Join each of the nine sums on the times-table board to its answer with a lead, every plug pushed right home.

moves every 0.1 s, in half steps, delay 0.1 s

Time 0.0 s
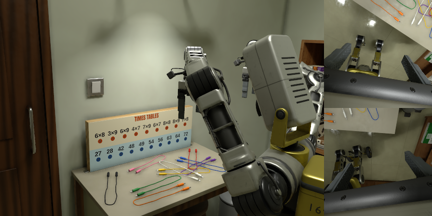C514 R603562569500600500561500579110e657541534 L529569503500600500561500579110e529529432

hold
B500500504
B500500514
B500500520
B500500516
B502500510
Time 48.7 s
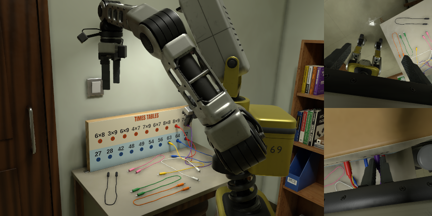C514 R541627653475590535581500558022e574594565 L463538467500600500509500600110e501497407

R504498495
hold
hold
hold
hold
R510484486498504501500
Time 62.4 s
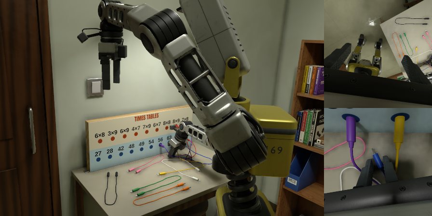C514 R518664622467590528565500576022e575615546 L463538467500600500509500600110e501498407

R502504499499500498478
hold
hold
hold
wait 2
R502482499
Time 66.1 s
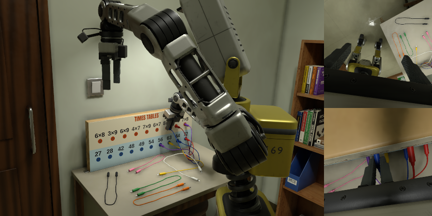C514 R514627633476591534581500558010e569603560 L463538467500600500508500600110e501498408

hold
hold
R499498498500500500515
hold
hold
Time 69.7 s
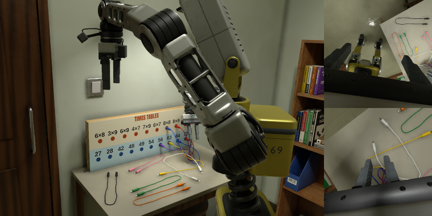C514 R547629594516588456406500467025e588579567 L463538467500600500509500600110e501498407

R494530506
hold
hold
R502500499
R502504496
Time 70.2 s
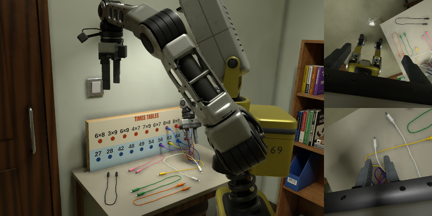C514 R546634595518588457407500462025e587579568 L463538467500600500509500600110e501498407

R510518486510504505500
R520534473523506509500
R531552456532510513500
R534562449538512514500e585546407
R526560459529510512500e560552412
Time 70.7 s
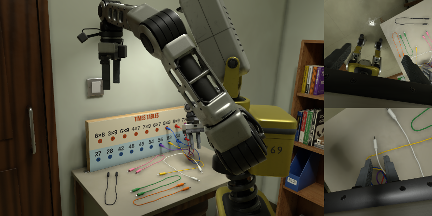C514 R551643588510596473406500467025e602587553 L463538467500600500509500600110e501498408

R516550473517504508500e530538440
R506530487507502503500e510518472
R502510496503500501500
hold
hold
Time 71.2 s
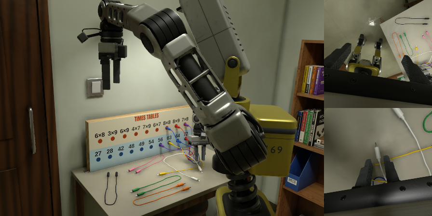C514 R554652583504599484405500470025e606592545 L463538467500600500509500600110e501497407

hold
R502516499
R502534496
R503544493499502498500
R501544494
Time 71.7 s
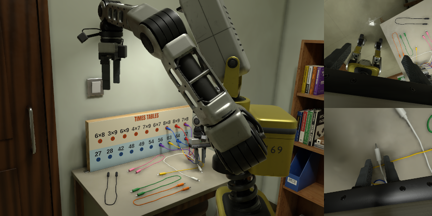C514 R555658583505599484404500471025e605593544 L463538467500600500509500600110e501497407

R501536494500500500500
R502522496
R502510499
R500504500
hold
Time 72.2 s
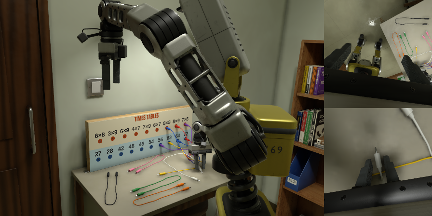C514 R555663582505599484404500471025e605595543 L463538467500600500509500600110e501497407

hold
R500498500500500500474
hold
R500500500
hold
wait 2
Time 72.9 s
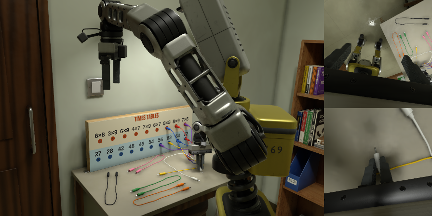C514 R555663582505599484404500471010e605595543 L463538467500600500509500600110e501497407

R496476500500506500500
R489452502500514500500
R476444506497534499500
R463450509492554498500
R457462514490562499500
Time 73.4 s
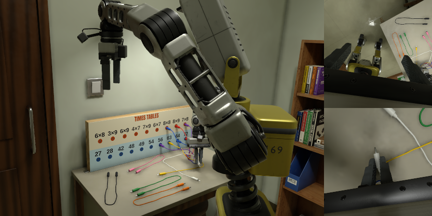C514 R550652583501598481400500495010e603595545 L463538467500600500509500600110e501497407

R457472514491564501500
R455478512494566502500
R454482513494564502500
R454484513492564503500e478516507
R453486516493564504500e485508507
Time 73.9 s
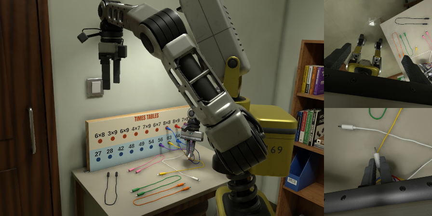C514 R538646587487596477414500551010e596600548 L463538467500600500508500600110e501497407

R453486516494566506500e485512503
R453486516494566506500
R456486517494564506500
R454486518497564507500
R454486518498566508500
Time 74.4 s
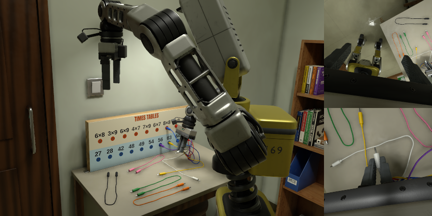C514 R526643591470594486458500591010e591605548 L463538467500600500509500600110e501498408

R455486519498566508500
R456486521498564508500
R456486521500564507500
R456488521500566507500
R458488520501566509500
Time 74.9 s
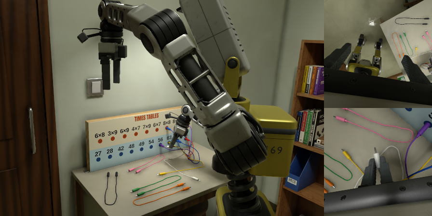C514 R514639597461592507518500598010e584612545 L463538467500600500509500600110e501498408

R459490522503564508500
R461492521503564508500
R462498522504566507500
R465508523503564505500
R468536528502552503500
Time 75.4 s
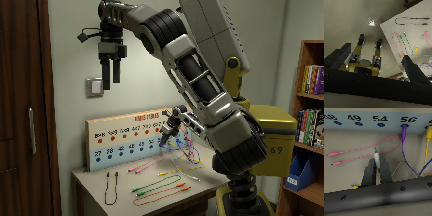C514 R504638603467589532570500571010e572618543 L463538467500600500509500600110e501498408

R473564532502536503500
R474564533501520502500
R477546531
R487522520
hold
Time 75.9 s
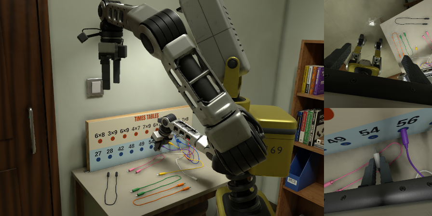C514 R497651611472588538581500558010e564620542 L463538467500600500509500600110e501498407

hold
hold
R494502509500502500500
R488502518500504500500
R484500523
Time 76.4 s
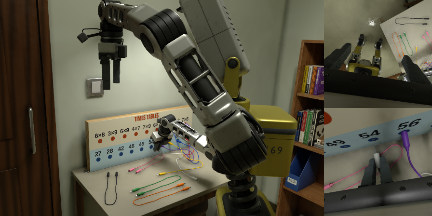C514 R496651613473588538582500557010e563619543 L463538467500600500509500600110e501498407

R485498521
R488498518
R489500516502500499500
R485502521
R485500521
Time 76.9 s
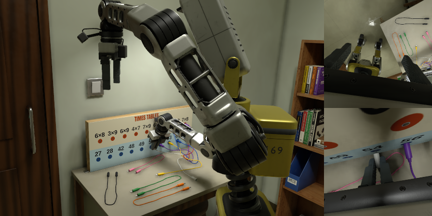C514 R493651616474589538582500557010e559617547 L463538467500600500509500600110e501498407

R483502525
R482502528
R481500526
R485500524
R491500513
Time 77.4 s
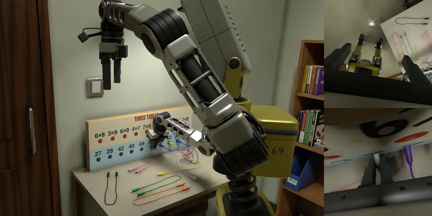C514 R493651617476590536582499557011e556616549 L464537466500600500509500600110e501498407

R499500503
R500500500
R500500500
hold
hold
R500498500501500502515
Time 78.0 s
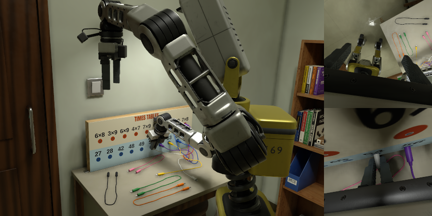C514 R493651617474589538582500557011e558617547 L463538467500600500508500600110e501498408

hold
hold
hold
hold
hold
R504484488500492500500
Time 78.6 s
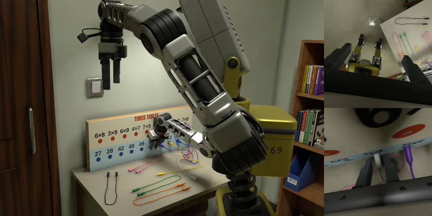C514 R493651617473588539582500557026e558617547 L463538467500600500509500600110e501498408

R506470472500482500500
R500470460500466500500
R494480449499448498500
R490488447499440498500
R488494448500438500500
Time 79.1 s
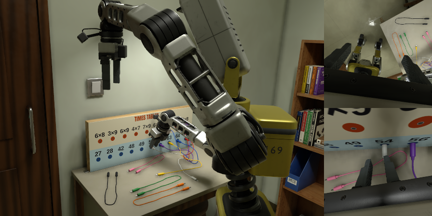C514 R492645608463588529562500579026e566616547 L463538467500600500509500600110e501498407

R487498451500438500500
R486500452498438501500e513490509
R487502451498438501500
R487504451500438500500
R490504452500438500500
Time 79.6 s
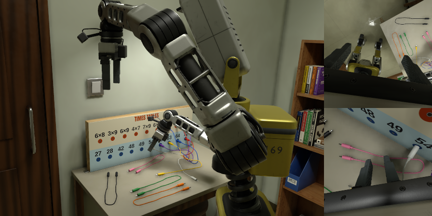C514 R489645595453588504509500600026e570613550 L463538467500600500509500600110e501498407

R490504452500438500500
R488504453500438500500
R490506454500438500500
R489506457500438500500
R488508460500438500500
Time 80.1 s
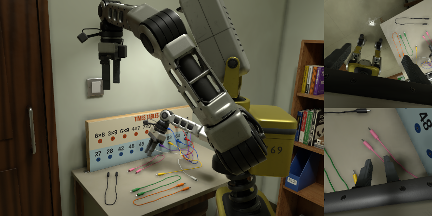C514 R486646582458588478453500588026e568608556 L463538467500600500509500600110e501498407

R484514472500440500500
R480522484500444500500
R475534495500462500500
R477540501500480500500
R485526503
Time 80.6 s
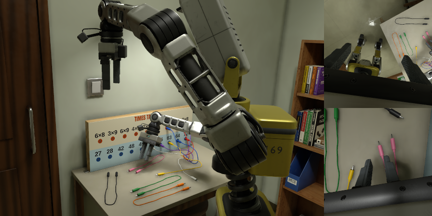C514 R481652577473588462419500558026e557605561 L463538467500600500509500600110e501498407

hold
R501502502
hold
R499504498
R496514493
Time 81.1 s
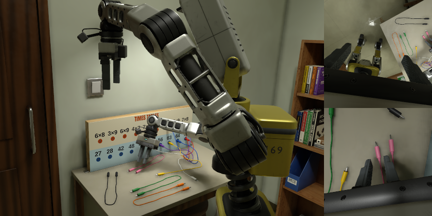C514 R479655577473588461418500557026e556605560 L463538467500600500509500600110e501498407

R491528487
R489538483
R488540482
R490532488
R495520492
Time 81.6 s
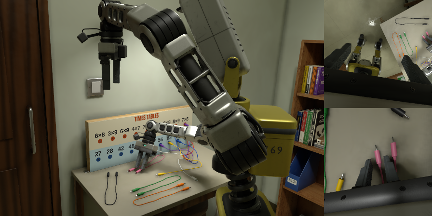C514 R477663573473588461418500557026e553608557 L463538467500600500509500600110e501498407

R498508497
R499504498
hold
R499504498500500500474
hold
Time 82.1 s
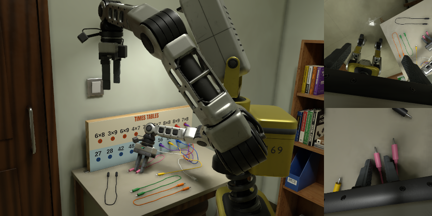C514 R477664573473588461418500557011e553609557 L463538467500600500509500600110e501498407

hold
hold
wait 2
R503480501500504500500
R506454506500510500500
R516434518500528500500e538496504
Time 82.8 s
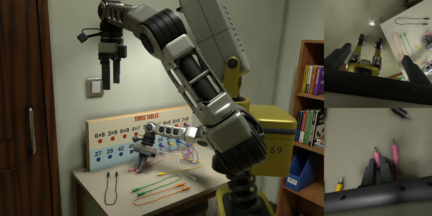C514 R477660573472588463420500560010e555608558 L463538467500600500508500600110e501498407

R528432529500548500500
R534442535500560500500
R537452538500564500500
R537462538498564501500
R537466538498564501500
